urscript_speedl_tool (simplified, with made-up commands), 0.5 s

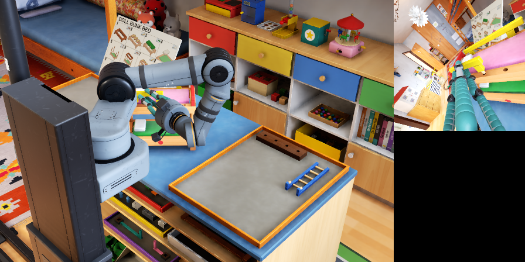R -173 862 1518, -58 1 81, 81 0 58, 22. Base. Camera 1106, 0 55 83, 100 -1 0

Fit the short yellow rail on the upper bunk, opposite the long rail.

speedl(in_tool([-0.002, -0.002, 0.005, 0.00, 0.00, 0.00]), a=5)
rq_move(231)
set_base([0.000, 0.000, 0.000])
